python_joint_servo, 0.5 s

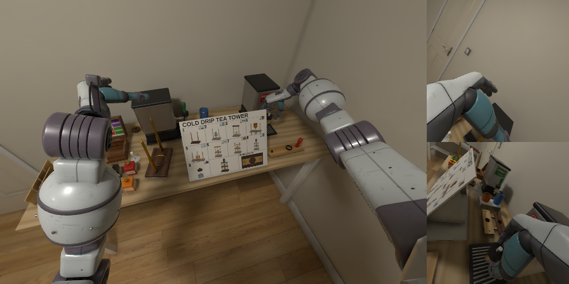R joints 78 30 -31 35 77 -81 -75, 890 -411 141, -1 0 -100, 44 90 0, 30, tips 22 23 153, 22 93 155, 8 54 93. L joints 35 18 -8 144 -10 -86 95, 641 219 470, 85 -40 -34, -46 -88 -11, 119, tips 21 13 152, 30 -130 154, 6 -130 154. Torso joints 524. Base. Camera 162 -8 718, 68 -7 -73, -10 -100 0
right.servo_j([1.362, 0.520, -0.540, 0.607, 1.336, -1.418, -1.311])
right.gripper.move(0.030)
right.move_thumb(0.022, 0.023, 0.153)
right.move_index(0.022, 0.093, 0.155)
right.move_middle(0.008, 0.054, 0.093)
left.servo_j([0.603, 0.306, -0.140, 2.507, -0.172, -1.502, 1.662])
left.gripper.move(0.119)
left.move_thumb(0.021, 0.013, 0.152)
left.move_index(0.030, -0.130, 0.154)
left.move_middle(0.006, -0.130, 0.154)
torso.move(0.524)
base.move(0.000, 0.000, 0.000)

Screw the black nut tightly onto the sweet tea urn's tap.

right.servo_j([1.361, 0.521, -0.540, 0.610, 1.335, -1.416, -1.310])
right.gripper.move(0.024)
right.move_thumb(0.022, 0.027, 0.153)
right.move_index(0.023, 0.087, 0.155)
right.move_middle(0.009, 0.054, 0.092)
left.servo_j([0.602, 0.306, -0.140, 2.506, -0.172, -1.501, 1.662])
